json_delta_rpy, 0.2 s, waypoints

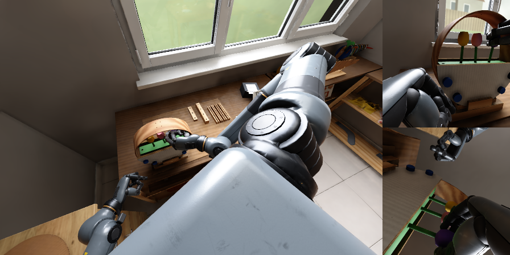R 388 -194 240, 95 -17 -27, 20 98 8, 29, tips 17 24 123, 25 69 125, 6 70 124, -13 40 63. L 351 29 116, -7 -71 -70, -91 33 -25, 0, tips 24 -44 81, 24 -47 124, 6 -44 75, -13 -40 67. Base. Head -41 55. Camera 104 -47 738, 43 -37 -82, -65 -76 0

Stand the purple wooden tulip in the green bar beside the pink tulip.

{"right": {"position": {"x": 2.8, "y": -1.2, "z": 0.3}, "rotation": {"roll": 0.6, "pitch": 2.2, "yaw": 0.0}, "grip": 0.14, "thumb": {"thumb_x": 0.0, "thumb_y": 3.2, "thumb_z": -0.6}, "index": {"index_x": 0.1, "index_y": -0.9, "index_z": -0.1}, "middle": {"middle_x": 0.0, "middle_y": -2.5, "middle_z": -0.6}, "ring": {"ring_x": 0.1, "ring_y": 0.0, "ring_z": 0.7}}, "left": {"position": {"x": 0.1, "y": 0.1, "z": 0.0}, "thumb": {"thumb_x": 0.9, "thumb_y": 0.1, "thumb_z": -0.3}, "index": {"index_x": -0.2, "index_y": 1.5, "index_z": 0.0}, "middle": {"middle_x": 0.0, "middle_y": 0.3, "middle_z": 0.4}, "ring": {"ring_x": 0.1, "ring_y": 0.0, "ring_z": -0.1}}, "head": {"pan": 0.1, "tilt": 0.0}}
